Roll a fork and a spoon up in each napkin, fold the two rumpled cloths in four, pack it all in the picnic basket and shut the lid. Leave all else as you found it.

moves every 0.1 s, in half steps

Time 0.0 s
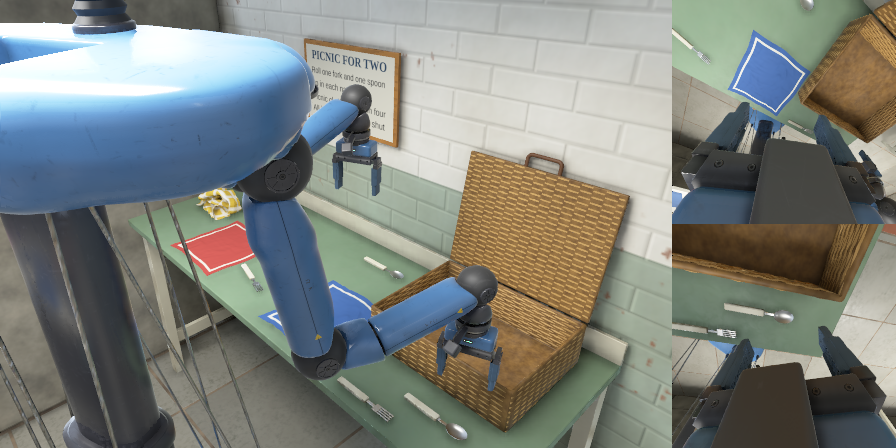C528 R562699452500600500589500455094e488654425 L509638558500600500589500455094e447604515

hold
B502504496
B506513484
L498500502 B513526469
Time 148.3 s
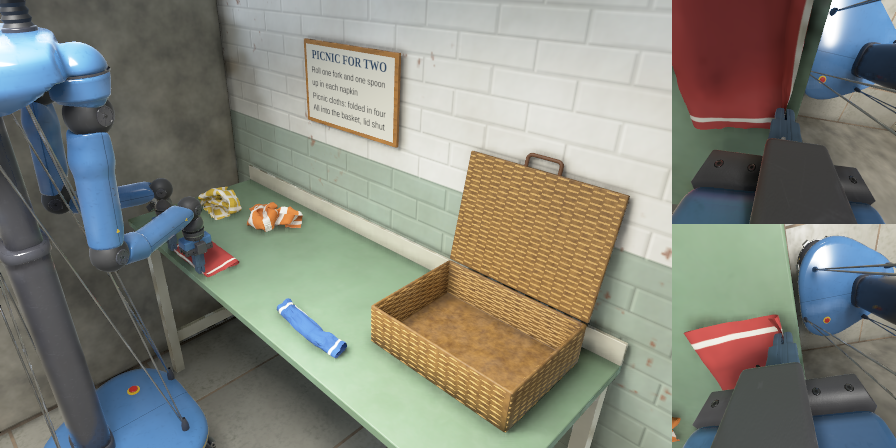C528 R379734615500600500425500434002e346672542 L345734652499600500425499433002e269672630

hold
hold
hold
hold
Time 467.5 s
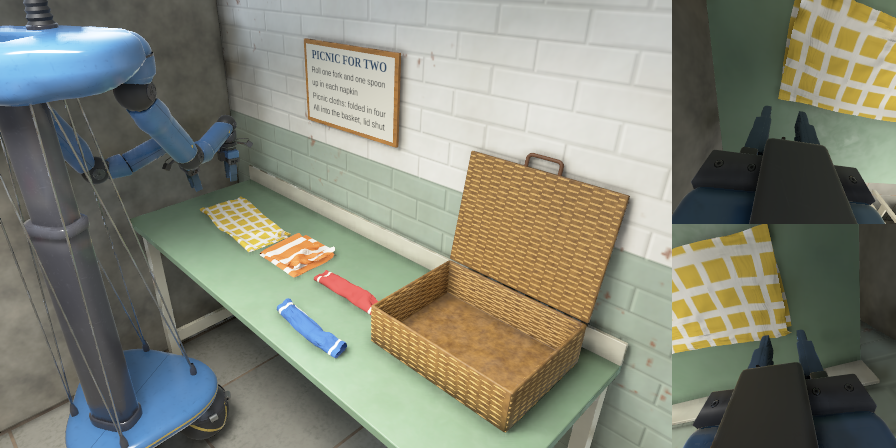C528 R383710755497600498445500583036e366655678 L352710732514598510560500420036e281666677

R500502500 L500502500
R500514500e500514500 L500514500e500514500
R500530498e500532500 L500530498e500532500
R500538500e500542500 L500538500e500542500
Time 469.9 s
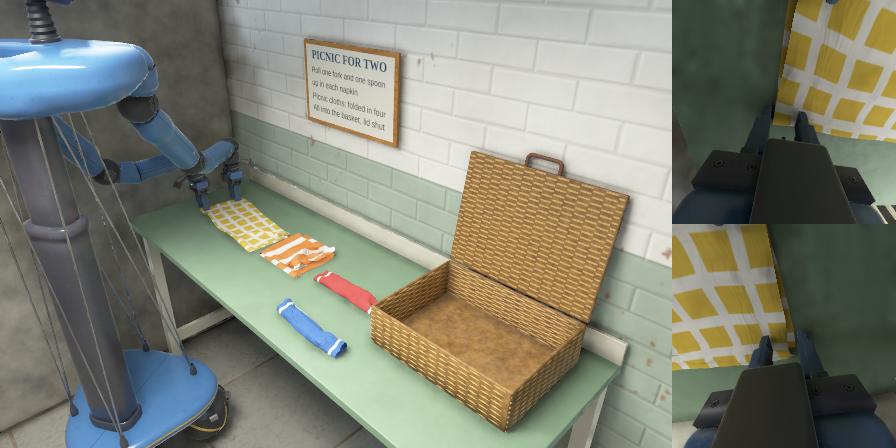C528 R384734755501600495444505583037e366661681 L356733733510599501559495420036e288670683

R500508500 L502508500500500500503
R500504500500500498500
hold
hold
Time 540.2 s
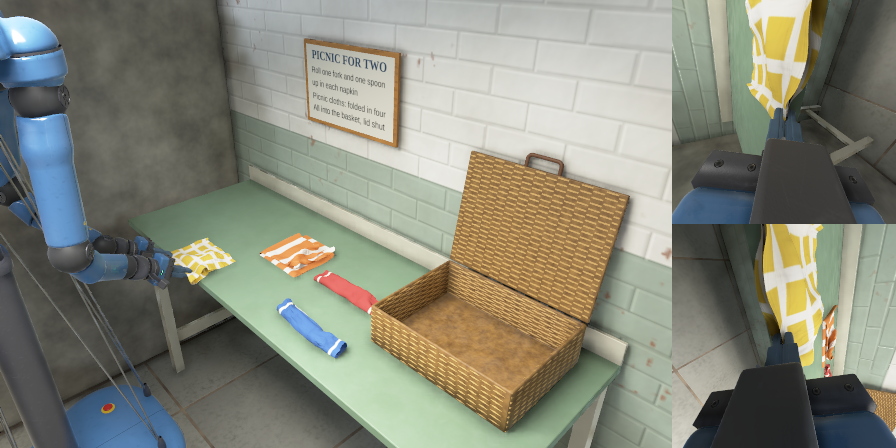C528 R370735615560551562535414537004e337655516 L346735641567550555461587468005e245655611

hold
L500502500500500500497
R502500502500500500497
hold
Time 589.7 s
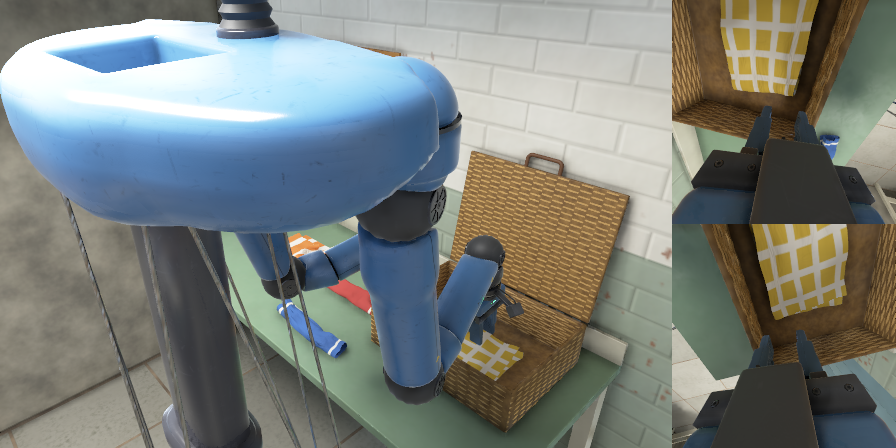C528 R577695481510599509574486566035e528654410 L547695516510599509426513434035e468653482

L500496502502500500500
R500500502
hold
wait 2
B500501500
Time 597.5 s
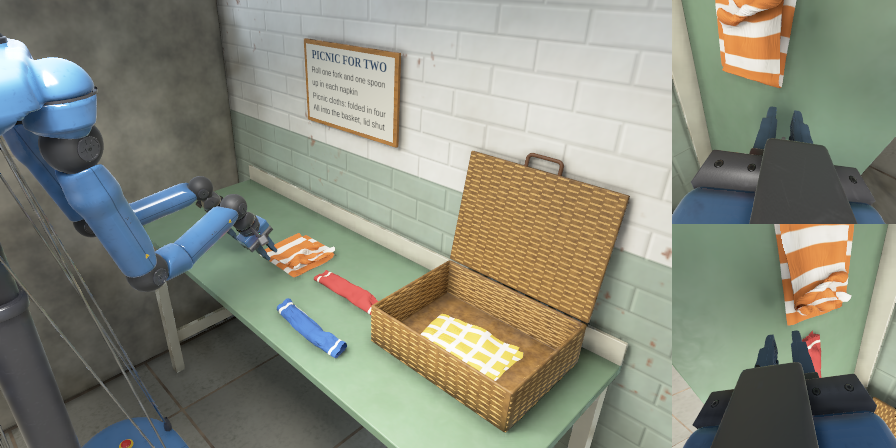C528 R443710602535587536561450562023e382667512 L413710633538587532435550443022e319666581

R533500547519498481500 L536500544517502480500
R527500538514498486497 L527500534514500484500
R517500525509498491500 L517500521510500489500
R510498514507498493500 L510498512505500495497
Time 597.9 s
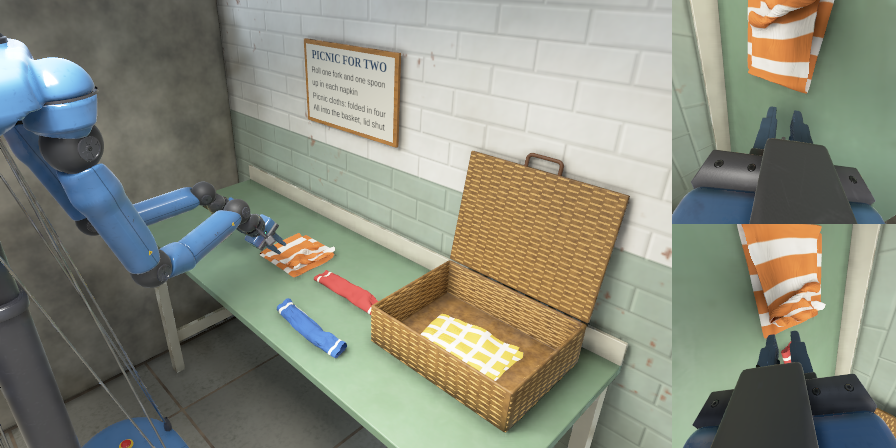C528 R449710610543579544554438557020e383666515 L419710641547578541441562449022e320666582

L503498505502500498500
R500500500
L500500498
hold
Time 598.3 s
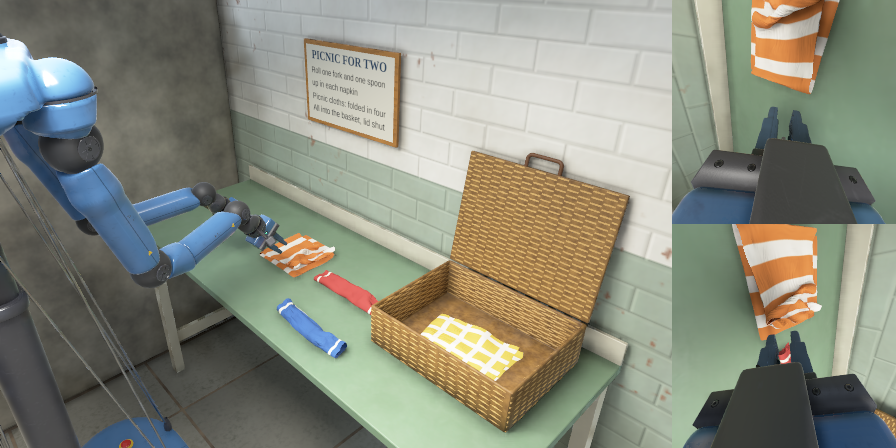C528 R450710611544577547553436556020e383666515 L420710642548577542441564450019e320666582

L500500500
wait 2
R499502504 L504504501
R499508508500500500497 L510510503500500500497
R500514516 L519520509
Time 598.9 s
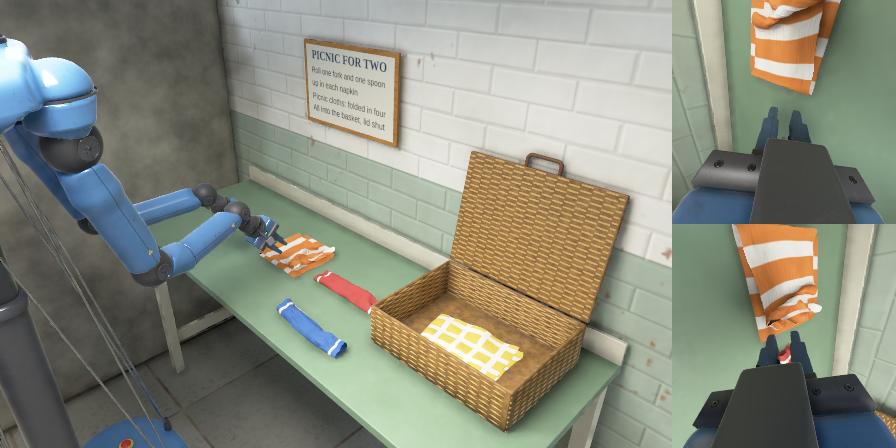C528 R449711612544577547553436556020e383666515 L421711642548577542441564450019e321665582

R498520524 L527528512
R498526528 L530532513500500498497
R500528530500502500497 L532534513
R498528528 L532534513500500500497
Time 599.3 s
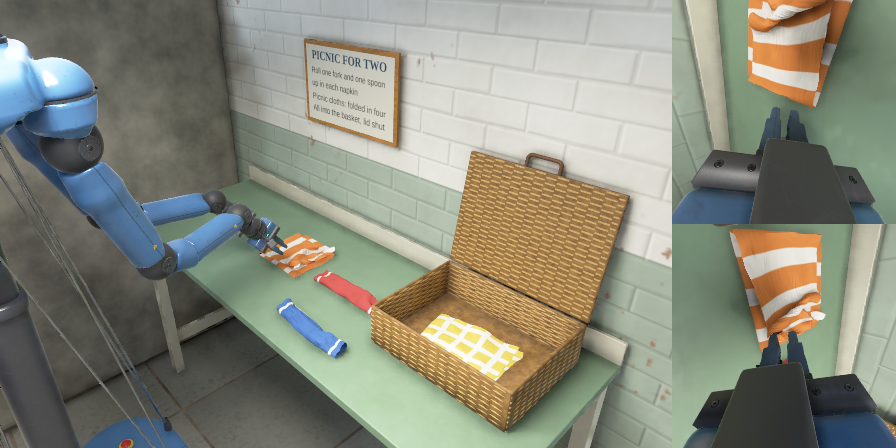C528 R449716618545577546553436555014e385664521 L428718645549577542442564450013e328662586

R496524528500500500497 L532534513
R497524524 L529532510500500500497
R499522520502500500497 L523528507
R500520514 L515522506500502500497
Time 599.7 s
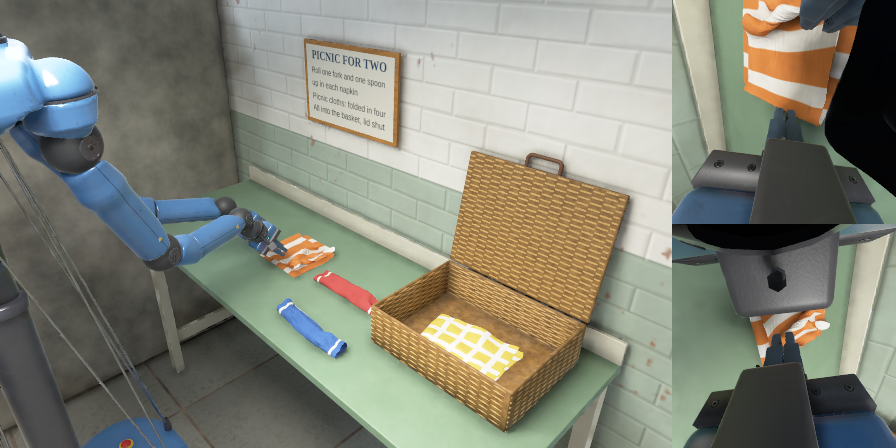C528 R449721623545577546553436555006e387661526 L434725647549577542442564450005e337657590

R499518506500500502497 L508516503
R500516502 L504514503
R502514502 L502514502
R502514500 L502514502
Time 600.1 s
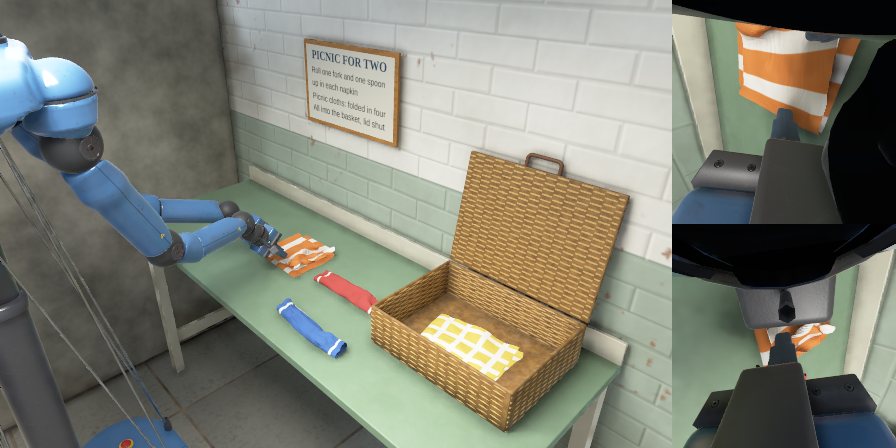C528 R449726625544577546554436555000e388660529 L436729648549577541441564451000e340655592

R502516500 L502514502
R502516500 L502514500
R500512500 L500512500
R500508500 L500508500
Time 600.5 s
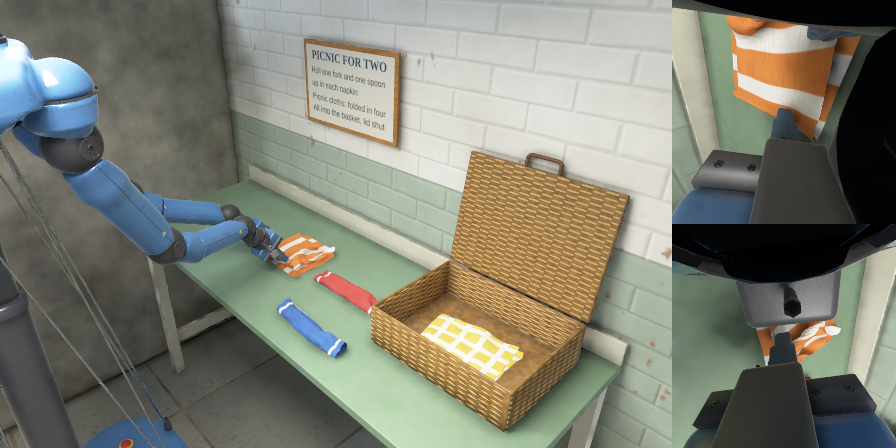C528 R449729625544577546554436555000e389659530 L436733649549577541441564451000e343653593

R500504502 L500504500
R500502500 L500502500
hold
hold
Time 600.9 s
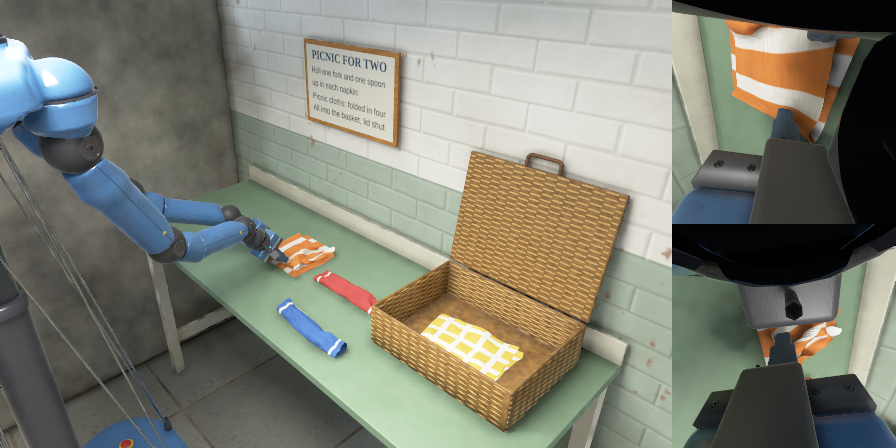C528 R450730625544577546554436555000e389659530 L436733649549577541441564451000e343652593

R503500496
R505500493
R510500489
R513500484500500498500
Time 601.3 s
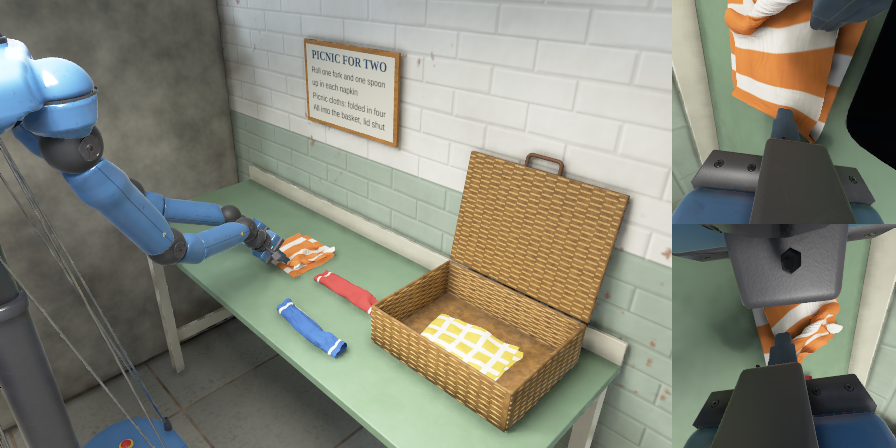C528 R451730623544577546553436555000e389659529 L436733649549577541441564451000e343652593

R515500480
R517500480
R517500480
R517502480
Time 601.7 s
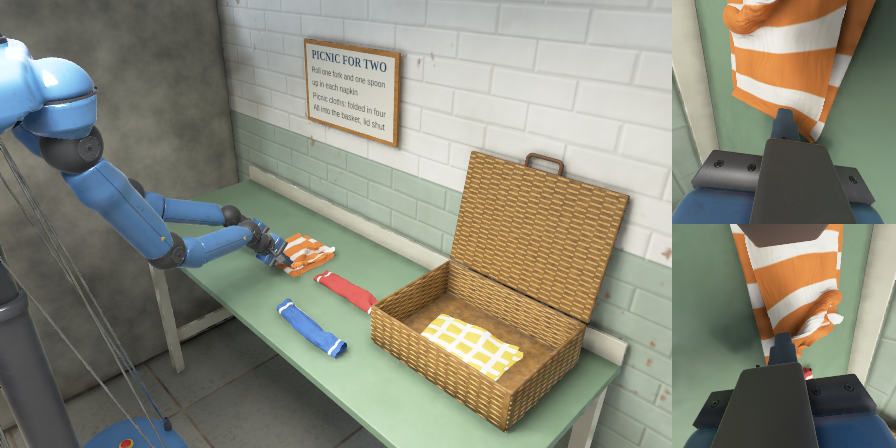C528 R454730619545577546553436555000e389661526 L436733649549577541441564451000e343652593

R517500482
R517500480
R517500480
R515502480
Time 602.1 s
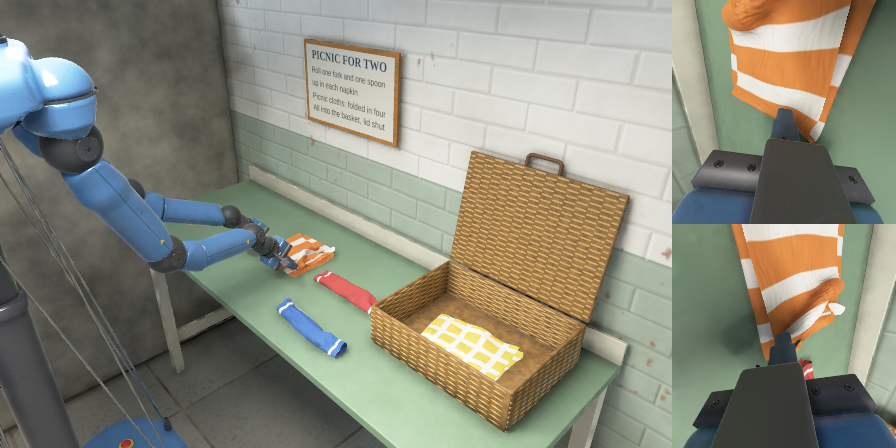C528 R459731614545576547553436555000e390662524 L436733649549577541441564451000e343652593

R515502478
R515500478
R515500480500498500500
R515502480
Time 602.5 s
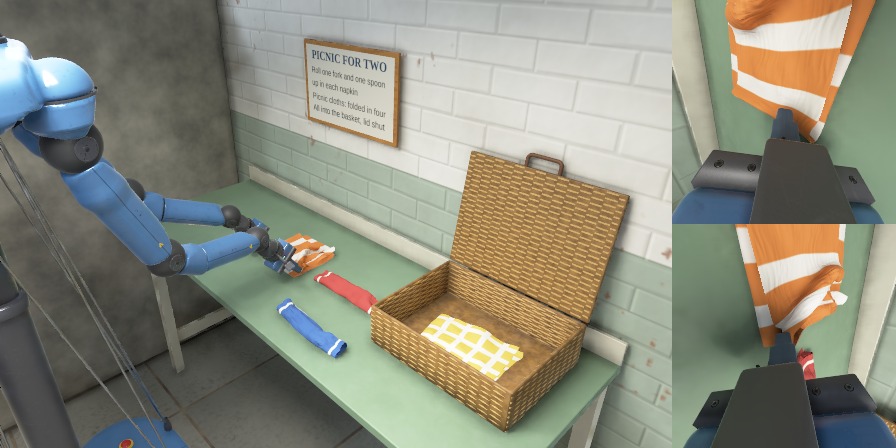C528 R462731610544576547553436556000e390663521 L436733649549577541441564451000e343652593

R515502480
R517502478
R515502478
R515500480
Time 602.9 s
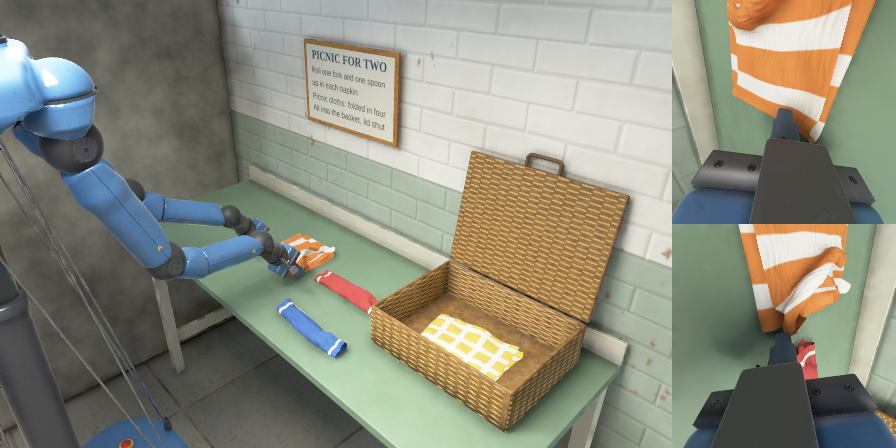C528 R466732605544577547553436556000e391663518 L436733649549577541441564451000e343652593

R515498480
R513496482
R510490485
R508482489
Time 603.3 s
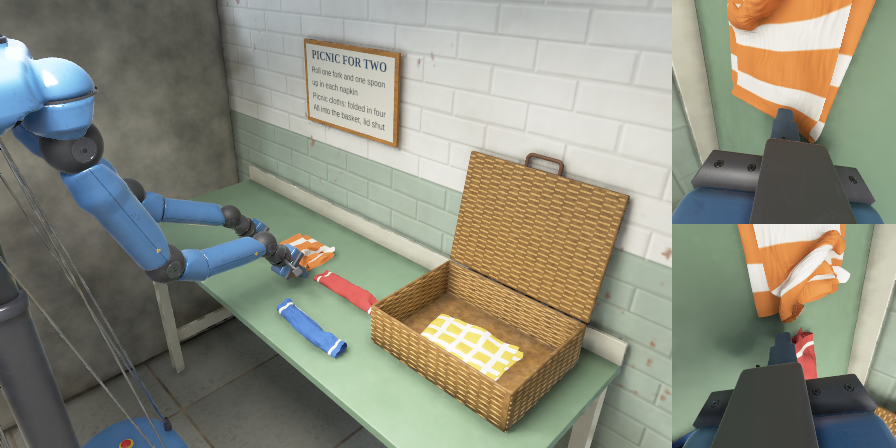C528 R468730601544576547553436556000e391664516 L436733649549577541441564451000e343652593

R505476495
R502472502
R494474511
R489478523
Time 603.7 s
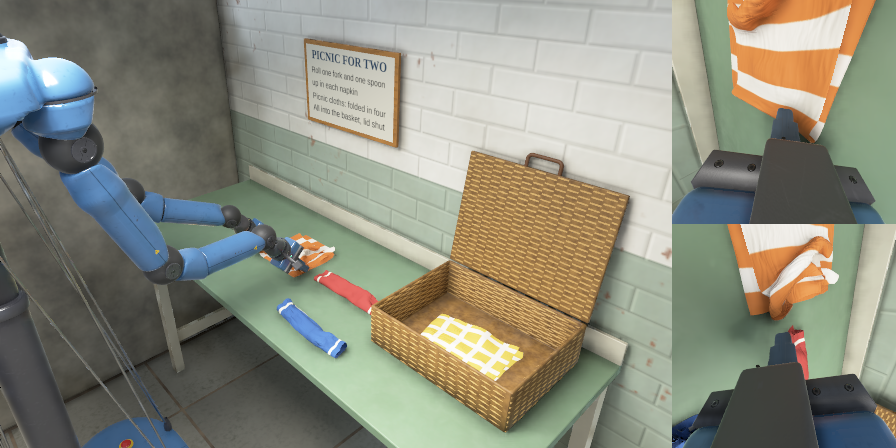C528 R468724602544577547553436556000e390664515 L436733649549577541441564451000e343652593

R483482530
R481484534
R479486533
R481488532
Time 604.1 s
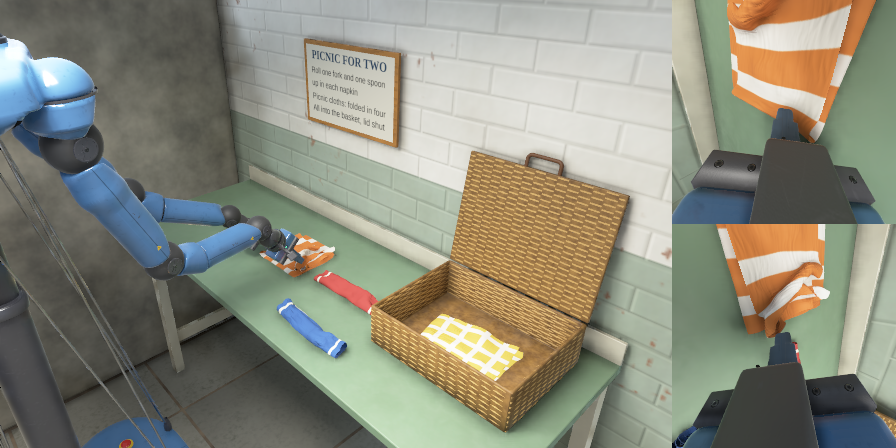C528 R464721610544576547552436556000e390663519 L436733649549577541441564451000e343652593

R486490524
R492494515
hold
R498498502
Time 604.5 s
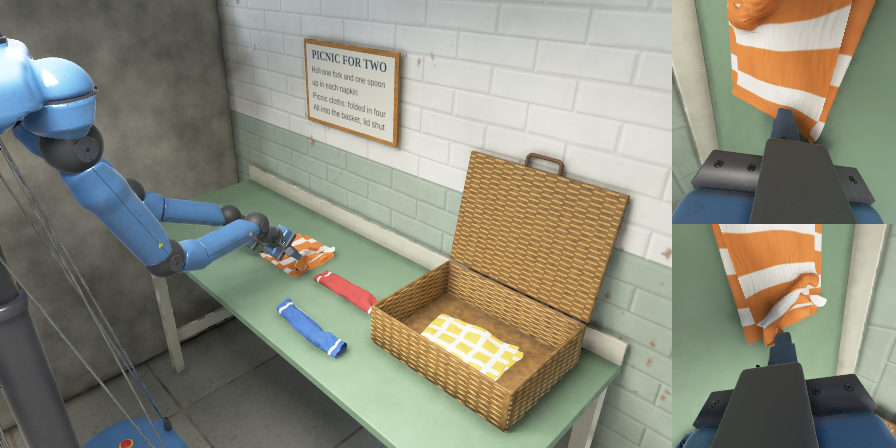C528 R462720612544576547553436556000e390663521 L436733649549577541441564451000e343652593

hold
R500500500
hold
R504502503
R505508507 L500500502500498500500
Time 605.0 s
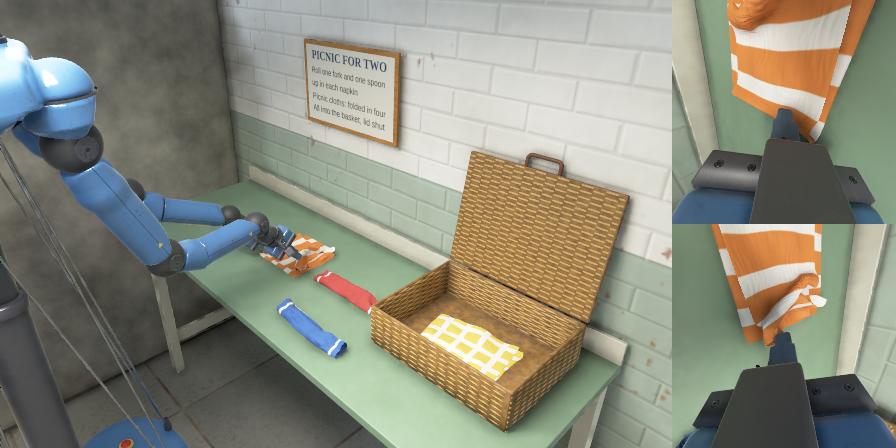C528 R462720613544576547552436556000e390663521 L436733649549577541441564451000e343652593

R508514511
R512516516 L500502500
R512518518
R510520516500502500500
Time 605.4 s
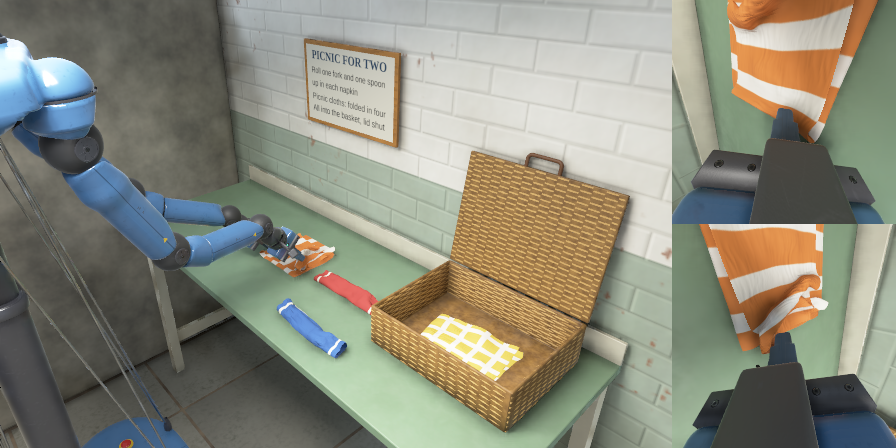C528 R465724616544577547553436556000e393660525 L436733649549576542442564450000e344652593

R508518511
R505516507
R502518502
R502516502
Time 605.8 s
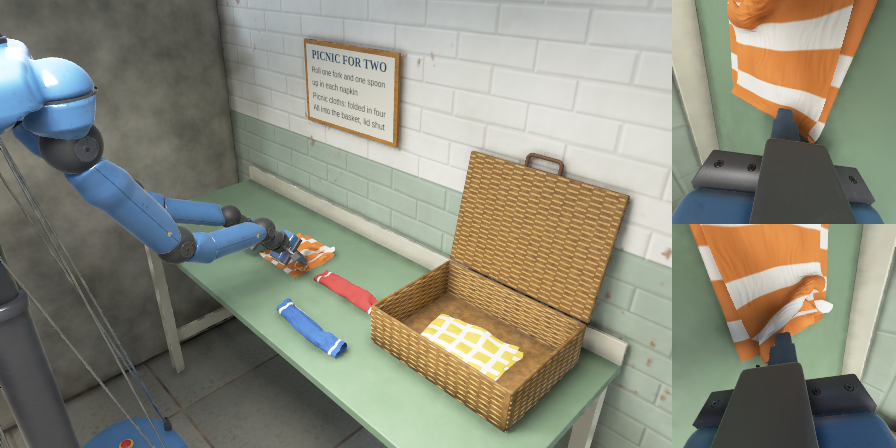C528 R466728618545577546553436555000e396658529 L436733649549577542442564450000e344652593

R502514502
R502516502
R500518500
R500514500
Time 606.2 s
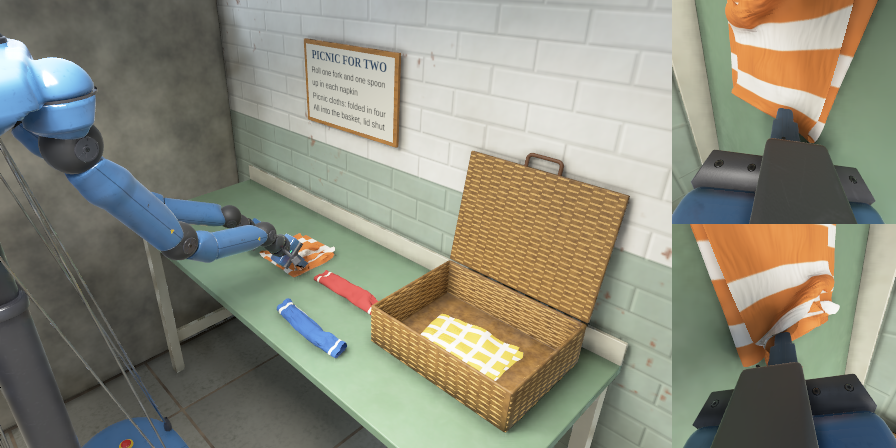C528 R466732618545576547553436555000e397656531 L436733649549577542442564450000e344652593

R500510500
R502508500
hold
R500502500
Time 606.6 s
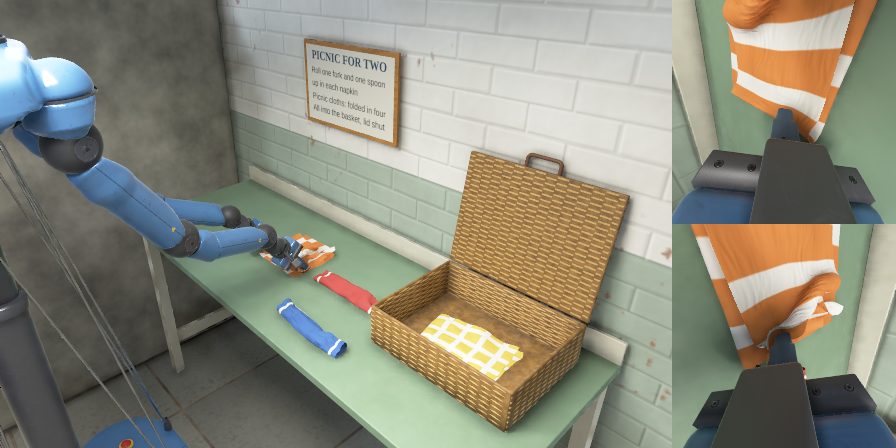C528 R466733618545576547553435555000e398656532 L436733649549576542442564450000e344652593

L500502502
hold
hold
R495502495 L495502495
R487502490 L487502490
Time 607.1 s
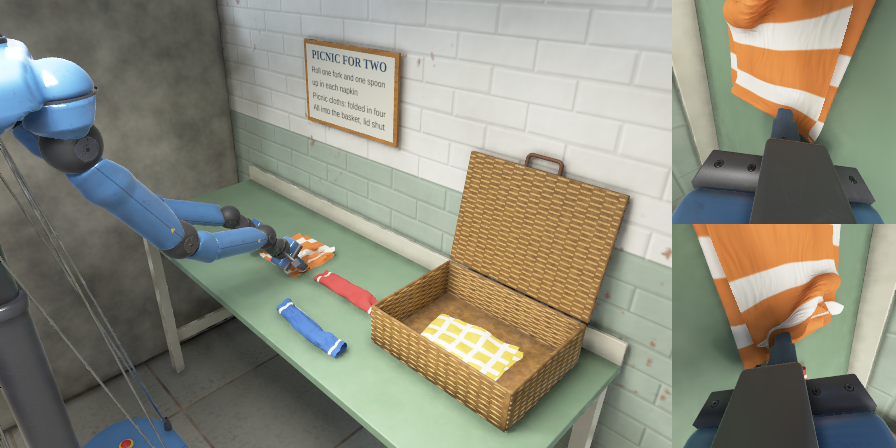C528 R466733618545576547553435555000e397656531 L436733648549576542442564450000e343653593

R480502483 L480502483
R475502476 L475502476
R472502472 L472502472500500500500
R468502469 L468502471
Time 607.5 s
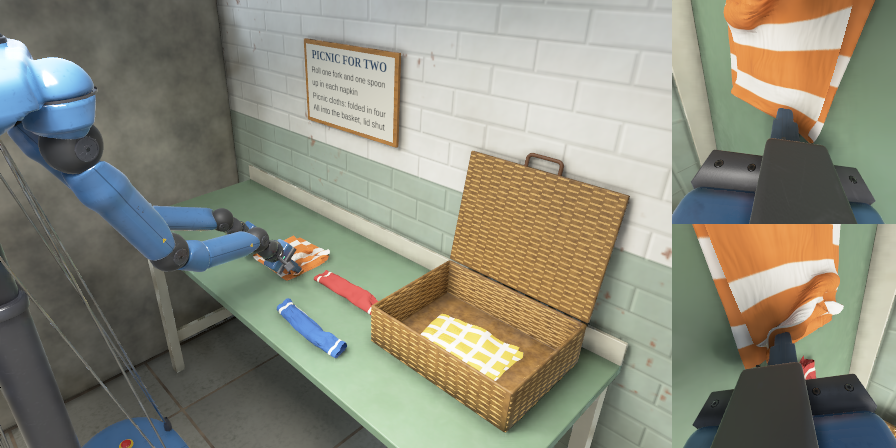C528 R460733613545576547553435555000e392661524 L430733643549576542442565450000e335659588

R468502469 L468502471
R468502469 L468502471
R468502469 L468504469
R468502471 L468504469
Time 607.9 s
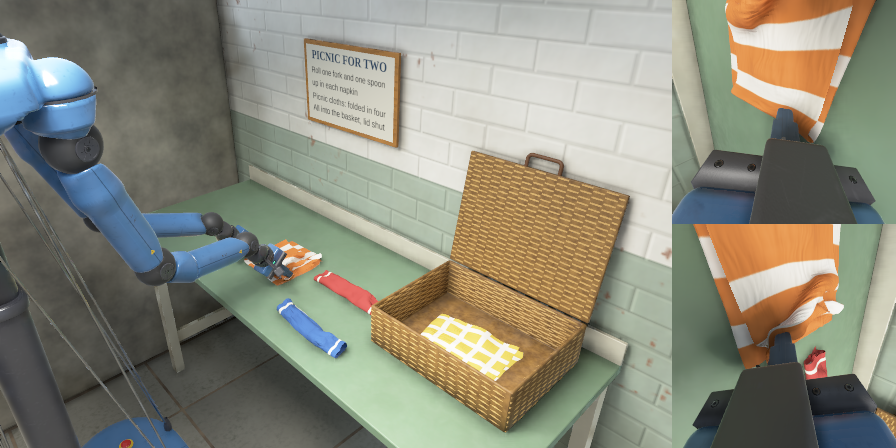C528 R454733607545576547553435555000e385665516 L424733637549576542442565450000e326664583

R468502471 L468502471
R468502469 L468502471
R468502469 L468504469
R466502469 L468502469
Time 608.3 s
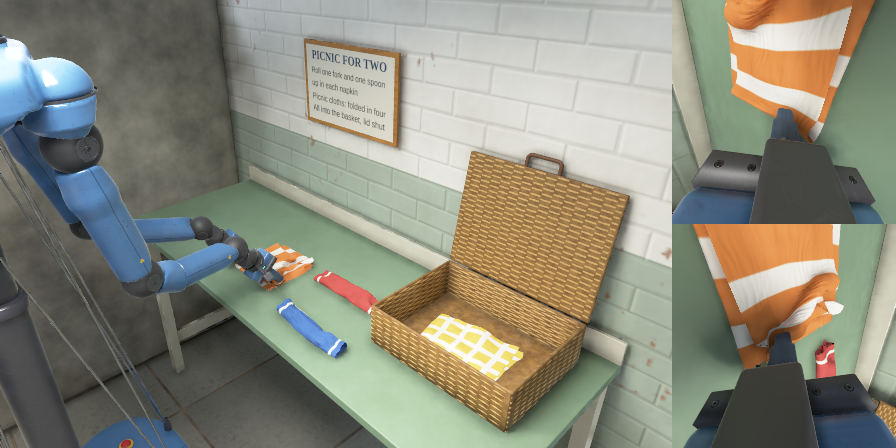C528 R448733600545576547553435555000e379668508 L417733631549576542442565450000e317667578

R466502469 L468502471
R468502469 L468504471
R468502471 L468504469
R468502471 L466504469
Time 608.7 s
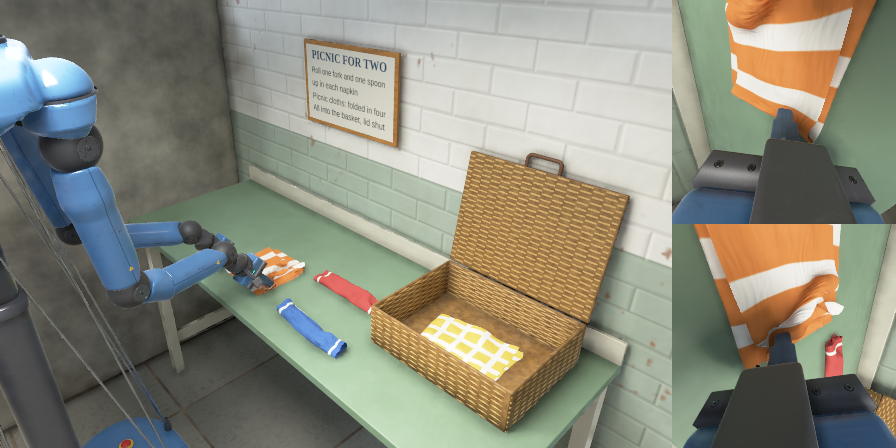C528 R440733593545576547553435555000e374670500 L410733624549576542442565450000e309669574

R468502469 L466504471
R468502469 L468504471
R468502469 L468504469
R468502469 L468502469
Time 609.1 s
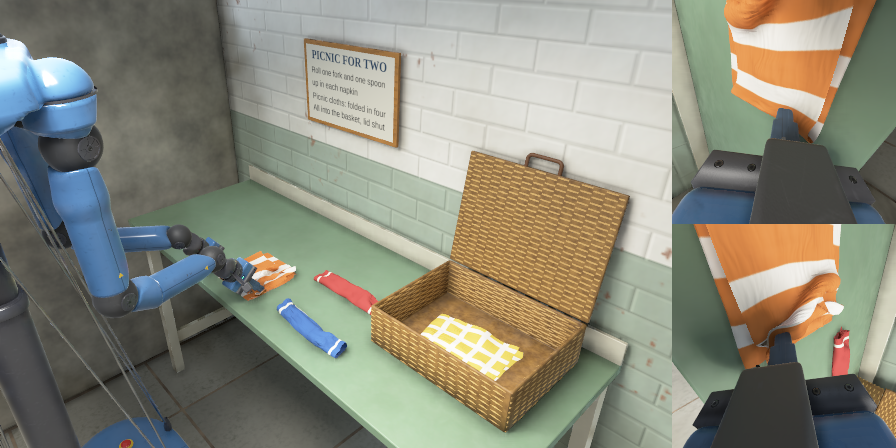C528 R433733586545576547553435555000e369670492 L403733617549576542442565450000e300670571

R468502469 L468504469
R468500471 L468504471
R470502473 L470504473
R473502476 L473504476
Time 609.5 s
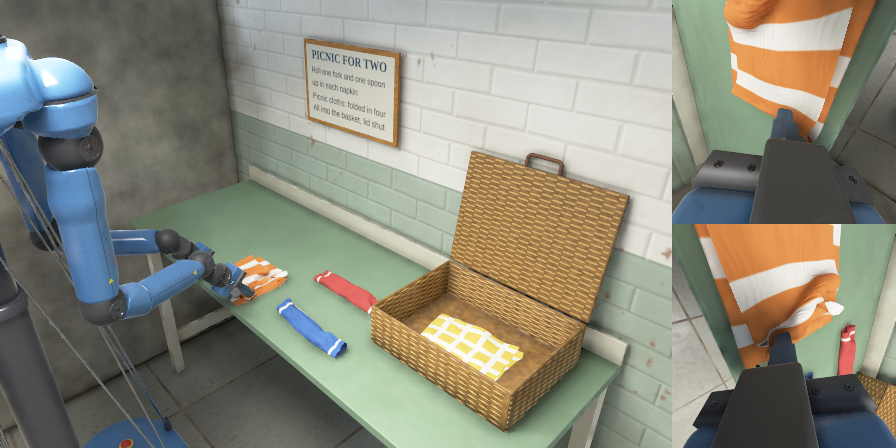C528 R426733580545576547553435555000e365670484 L396733611549576542442565450000e293670569

R481500481 L479504481
R486502486 L484504486
R493502493
hold
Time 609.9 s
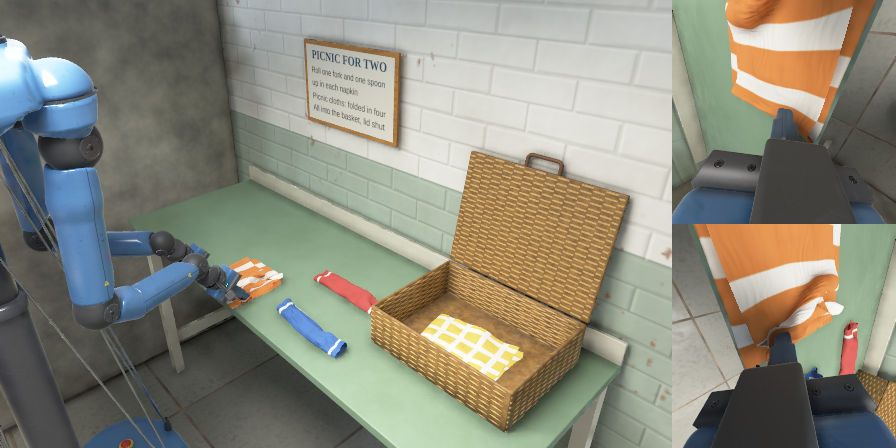C528 R424733578545576547553435555000e364670480 L394733608549576542442565450000e289670568

hold
R496502497 L495502495
R491500493 L491502491
R486500486 L486504488
R482502483 L482504485
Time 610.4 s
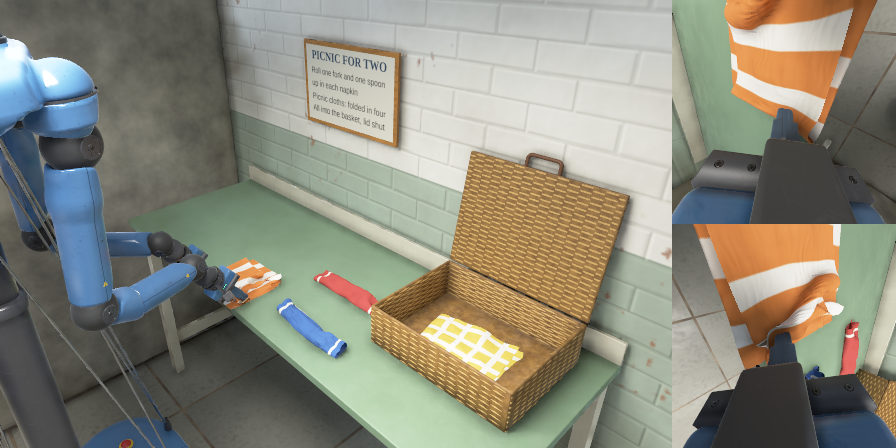C528 R422733576545576547553435555000e363669478 L392733607549576542442565450000e287670568

R481500481 L479502481
R479500481 L477502478
R481502481 L479504481
R482500483 L480502483
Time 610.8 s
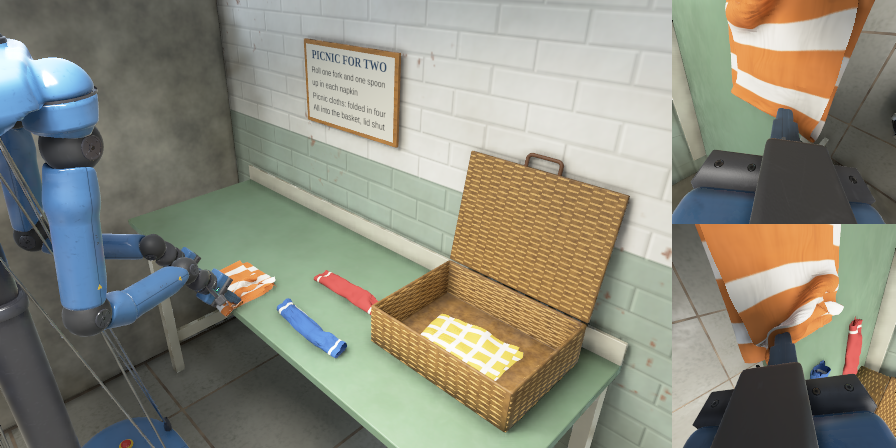C528 R418733572545576547553435555000e361668473 L388733603549576542442565450000e282670568

R486500486 L486502486
R491502491 L489502490
R494502497 L495502495
R498500500
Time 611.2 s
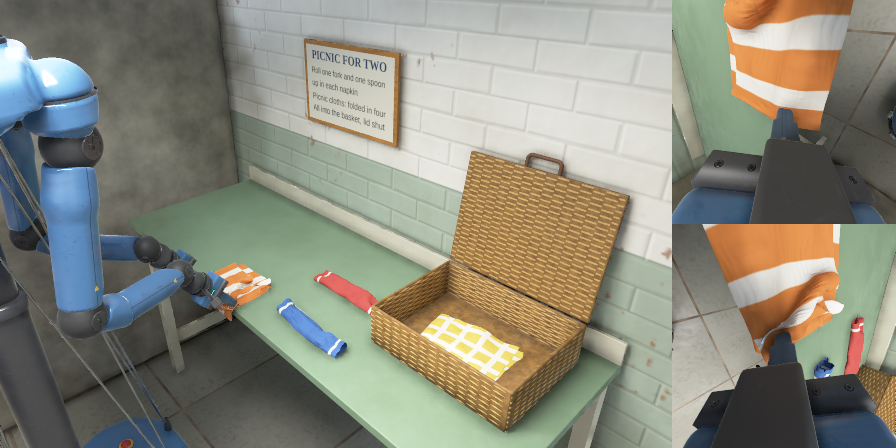C528 R415733570545576547553435555000e361668470 L385734600549576542442564450000e279669568

hold
hold
hold
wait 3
R500498500 L500496500
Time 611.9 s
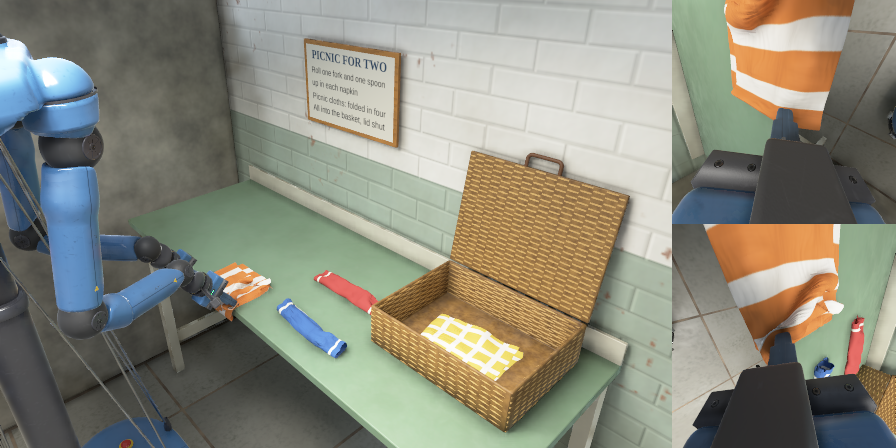C528 R415733570545576547553436555000e361668470 L385734600549576542442564450000e280669568

R498492500500500500506 L500490498500500500506
R494484499 L503484496500498498500
R492478497500502498508 L503478496502498498508
R492478497 L501476494
